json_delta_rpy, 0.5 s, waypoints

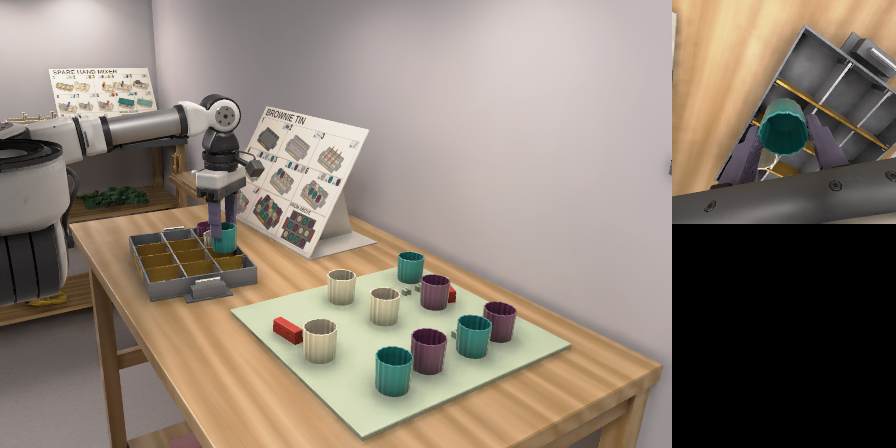R 629 367 88, 0 1 -100, -79 -61 0, 48. Base. Camera 218 -647 467, 53 79 -32, 84 -55 3

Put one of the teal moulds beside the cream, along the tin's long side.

{"arm": {"position": {"x": 0.0, "y": 0.1, "z": -38.1}, "grip": 0.54}}
